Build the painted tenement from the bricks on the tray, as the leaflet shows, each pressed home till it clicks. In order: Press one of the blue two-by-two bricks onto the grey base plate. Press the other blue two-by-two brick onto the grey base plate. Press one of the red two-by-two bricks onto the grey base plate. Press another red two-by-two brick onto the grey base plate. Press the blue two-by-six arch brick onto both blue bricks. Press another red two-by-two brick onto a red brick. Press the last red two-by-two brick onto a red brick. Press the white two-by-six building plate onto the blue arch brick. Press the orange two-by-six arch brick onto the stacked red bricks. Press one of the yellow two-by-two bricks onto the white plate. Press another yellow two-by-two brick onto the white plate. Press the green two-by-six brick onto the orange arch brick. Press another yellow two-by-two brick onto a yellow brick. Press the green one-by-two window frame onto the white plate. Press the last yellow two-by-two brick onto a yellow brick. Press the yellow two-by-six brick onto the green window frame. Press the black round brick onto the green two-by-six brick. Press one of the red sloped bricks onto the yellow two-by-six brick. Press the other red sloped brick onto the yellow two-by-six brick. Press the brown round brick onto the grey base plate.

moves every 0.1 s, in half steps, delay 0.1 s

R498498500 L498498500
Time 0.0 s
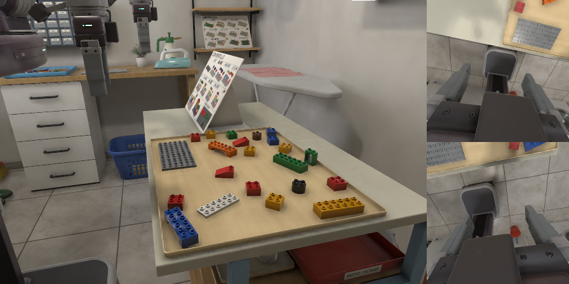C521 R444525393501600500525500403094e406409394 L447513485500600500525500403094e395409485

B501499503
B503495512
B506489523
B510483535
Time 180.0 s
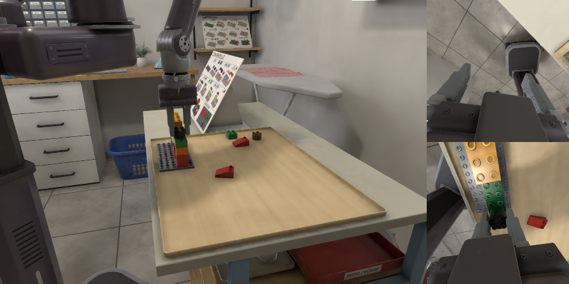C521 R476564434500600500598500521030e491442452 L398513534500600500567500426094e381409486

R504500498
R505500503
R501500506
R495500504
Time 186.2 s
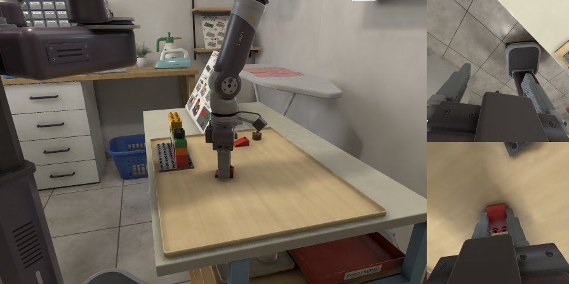C521 R506586417500600500514500599030e519460420 L398513534500600500567500426094e381409486

R497494501
R494474506500502500500
R489452514500506500500
R477442528500518500500
R466442542500530500500
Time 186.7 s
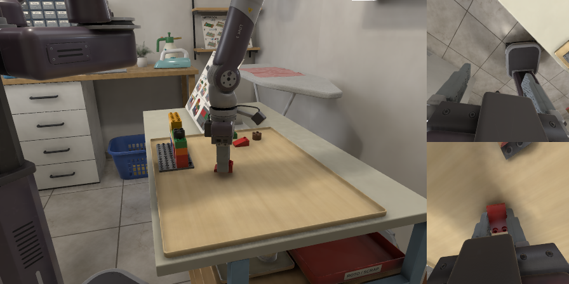C521 R505581418500600500516500599030e517455422 L399513534500600500567500426094e381409486

R457444553499536502500
R455448557501538503500
R454452558502538501500
R454454558502538501500
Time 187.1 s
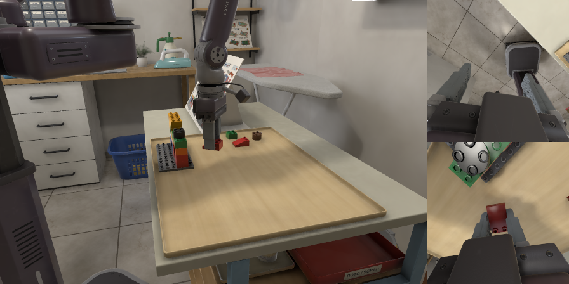C521 R496568430500600500542500591030e504441439 L398513534500600500567500426094e381409486

R454456558500538500500
R453454560500538500500
R454454561502538501500
R454454561501538503500
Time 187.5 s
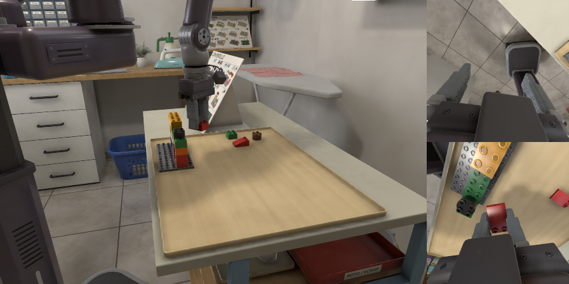C521 R488560442501600499563500578030e492433448 L398513534500600500567500426094e381409486

R454456561501538503500
R453458560502538501500
R452464562500538500500
R453476563500538500500
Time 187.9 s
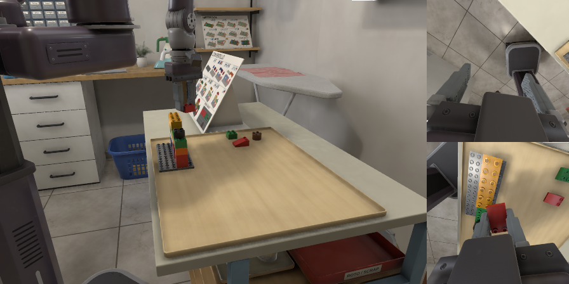C521 R477550456501600500584499555030e473422454 L398513534500600500567500426094e381409486

R461504554500538500500
R472528541500538500500
R487538525502532501500
R496536510502526501500e494540494 Le500498500
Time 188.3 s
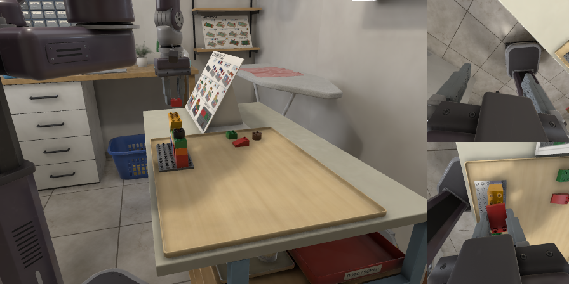C521 R469552467500600499595500530030e466427460 L398513534500600500567500426094e381409486

R500522500
hold
R499498497500502500500
hold
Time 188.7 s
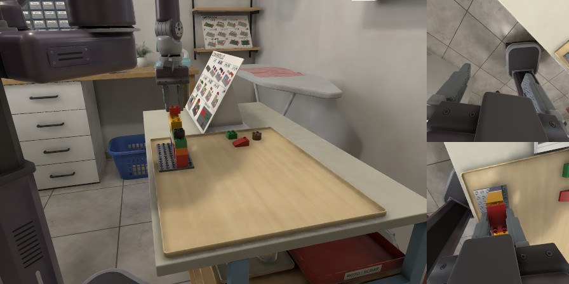C521 R469556467500600500598500522030e466430458 L398513534500600500567500426094e381409486

R498500499500500500500
hold
hold
R497504498
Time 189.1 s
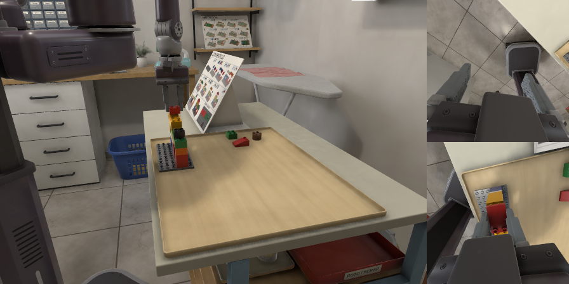C521 R469556467500600500598500521030e466430459 L398513534500600500567500426094e381409486

R494510498
R494508498
R497502498
R500500496
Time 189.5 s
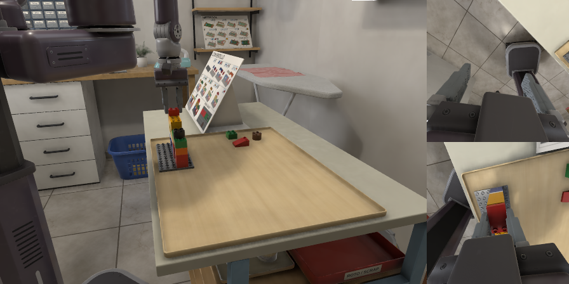C521 R468558467500600500598500522030e465431459 L398513534500600500567500426094e381409486

R503500495
R504500498
R504500500
R501500503
